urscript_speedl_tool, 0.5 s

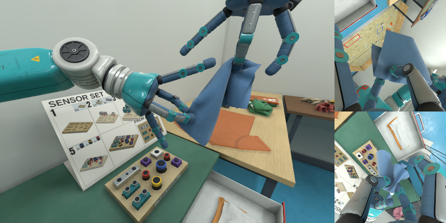R 121 8 237, -9 100 2, -41 -2 -91, 0, tips 0 -1 120, 50 0 123, 0 11 121, -98 0 107. L 42 96 228, 91 40 -10, 14 -7 99, 0, tips 0 -1 118, 96 0 109, 0 -12 122, -95 0 110. Base. Head 0 22. Camera 1162, 0 38 93, 100 0 0

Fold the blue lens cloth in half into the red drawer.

speedl(in_tool([0.014, -0.012, 0.013, -0.03, 0.01, -0.27]), a=5) # right
rq_move(255) # right
set_thumb([0.000, 0.000, 0.000]) # right
set_index([0.000, 0.000, 0.000]) # right
set_middle([0.000, 0.000, 0.000]) # right
set_ring([0.000, 0.000, 0.000]) # right
speedl(in_tool([-0.006, -0.001, -0.018, -0.19, 0.47, -0.05]), a=5) # left
rq_move(255) # left
set_thumb([0.000, 0.000, 0.000]) # left
set_index([0.000, 0.000, 0.000]) # left
set_middle([0.000, 0.000, 0.000]) # left
set_ring([0.000, 0.000, 0.000]) # left
set_base([0.000, 0.000, 0.000])
set_head([0.00, 0.00])
